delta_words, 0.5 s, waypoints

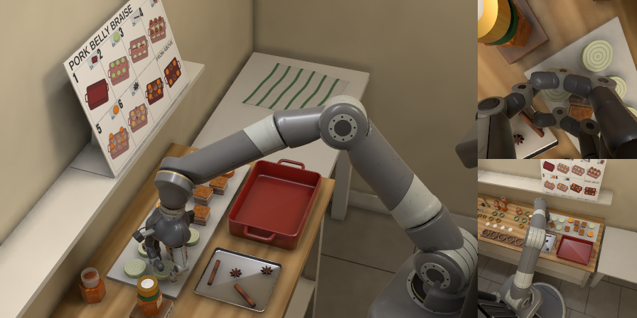R -199 1307 1138, -16 98 -7, -58 -4 81, 50, tips 0 -38 176, 30 -21 141, 0 35 181, -30 -21 141. Base. Camera 1376, -1 65 76, 100 1 0

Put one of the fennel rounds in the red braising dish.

R right 62 up 48 away 72 cw 14 close 16t500508499i500500500m500495499r500500500
